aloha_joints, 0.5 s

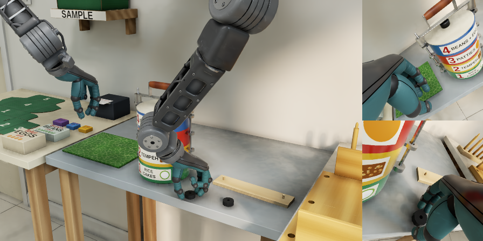R joints -30 14 -62 59 -70 -64 143, -24 -140 777, 0 0 -100, 87 -50 1, 35, tips 15 22 124, 23 72 125, 6 72 125, -10 41 66. L joints -37 43 -85 105 -74 -77 116, -100 140 972, 0 0 -100, -100 0 0, 16, tips 15 -31 124, 24 -62 125, 6 -62 125, -10 -40 66. Torso joints 675. Base. Camera -814 -603 1294, 80 50 -33, 53 -85 0
[-0.645, 0.754, -1.480, 1.826, -1.298, -1.351, 2.028, 0.17, 0.015, -0.031, 0.124, 0.024, -0.062, 0.125, 0.006, -0.062, 0.125, -0.010, -0.040, 0.066, -0.523, 0.239, -1.090, 1.038, -1.223, -1.117, 2.490, 0.37, 0.015, 0.022, 0.124, 0.023, 0.072, 0.125, 0.006, 0.072, 0.125, -0.010, 0.041, 0.066, 0.675, 0.000, 0.000, 0.000]

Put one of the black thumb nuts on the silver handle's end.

[-0.645, 0.754, -1.480, 1.826, -1.298, -1.351, 2.028, 0.16, 0.015, -0.031, 0.125, 0.025, -0.062, 0.125, 0.006, -0.062, 0.125, -0.010, -0.040, 0.066, -0.524, 0.240, -1.090, 1.040, -1.222, -1.117, 2.489, 0.22, 0.015, 0.028, 0.124, 0.023, 0.063, 0.125, 0.006, 0.063, 0.125, -0.010, 0.041, 0.066, 0.675, 0.000, 0.000, 0.000]
